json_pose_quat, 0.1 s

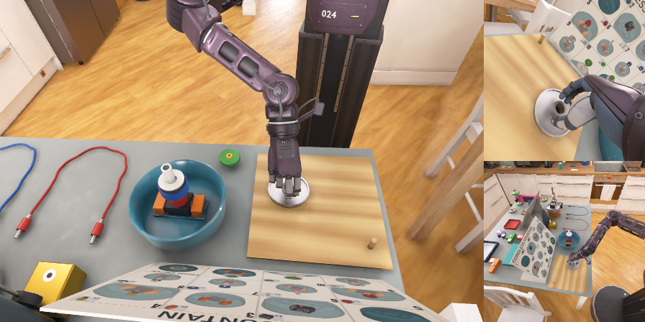R 534 -28 893, 0 0 -100, 94 35 0, 33, tips 13 16 105, 20 62 105, 5 62 105, -8 34 56, -18 33 50. Base. Camera 922 28 1433, -60 -25 -76, -32 95 -6
{"arm": {"position": [0.534, -0.028, 0.893], "rotation": [0.002, -0.571, -0.821, -0.001], "gripper": 0.033, "thumb": [0.013, 0.016, 0.105], "index": [0.020, 0.062, 0.105], "middle": [0.005, 0.062, 0.105], "ring": [-0.008, 0.034, 0.056], "little": [-0.018, 0.033, 0.050]}, "base": [0.000, 0.000, 0.000]}

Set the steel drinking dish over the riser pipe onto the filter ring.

{"arm": {"position": [0.533, -0.028, 0.886], "gripper": 0.025, "thumb": [0.013, 0.020, 0.105], "index": [0.020, 0.056, 0.105], "middle": [0.005, 0.057, 0.105], "ring": [-0.008, 0.034, 0.055]}}
